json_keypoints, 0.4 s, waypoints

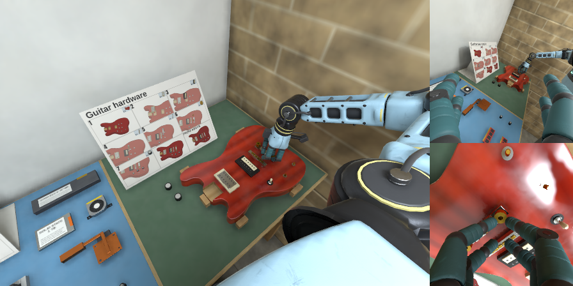R 348 -477 80, 9 9 -99, -72 69 0, 10, tips 18 -13 131, 19 13 131, -19 12 131, -19 -13 131. L 354 364 359, 36 -92 -14, -85 -38 37, 112, tips 19 66 131, 19 -66 131, -19 -66 131, -19 66 131. Base. Head -38 49. Camera 115 -46 660, 52 -40 -75, -61 -79 0
{"right": {"points": [337.0, -488.1, 198.7, 358.5, -487.5, 79.7, 336.9, -466.7, 79.7], "thumb": [18.1, -13.2, 131.1], "index": [18.6, 12.8, 131.0], "middle": [-18.6, 12.1, 130.6], "ring": [-18.6, -12.9, 131.3]}, "left": {"points": [310.9, 474.7, 375.3, 297.8, 338.6, 383.1, 409.2, 388.9, 334.0], "thumb": [18.6, 66.1, 131.0], "index": [18.6, -66.2, 131.0], "middle": [-18.6, -66.2, 131.0], "ring": [-18.6, 66.1, 131.0]}, "base": [0.0, 0.0, 0.000], "head": [-0.657, 0.854]}

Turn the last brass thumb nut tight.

{"right": {"points": [334.5, -493.3, 197.5, 345.6, -507.6, 78.4, 351.8, -488.5, 78.4], "thumb": [20.1, -8.4, 129.1], "index": [18.6, 7.0, 129.2], "middle": [-18.6, 12.3, 130.7], "ring": [-18.6, -12.6, 130.6]}, "left": {"points": [309.4, 473.6, 376.2, 296.4, 337.6, 383.8, 407.8, 387.9, 334.8]}, "base": [-0.2, 0.1, 0.000]}
